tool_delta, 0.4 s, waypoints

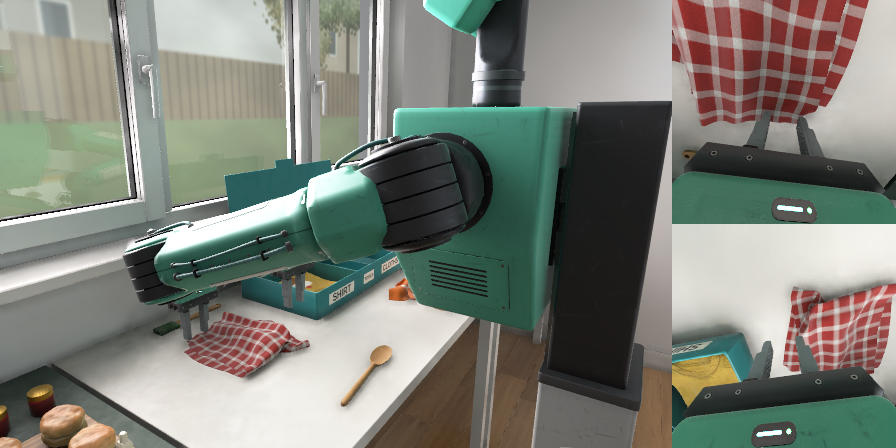R -103 448 1038, 0 100 0, -57 0 -82, 34. L -343 519 1014, 0 100 0, -57 0 -82, 39. Base. Camera 543, 0 24 97, 100 0 0

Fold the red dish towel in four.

R500500500 L500500509500499500500 B500500500
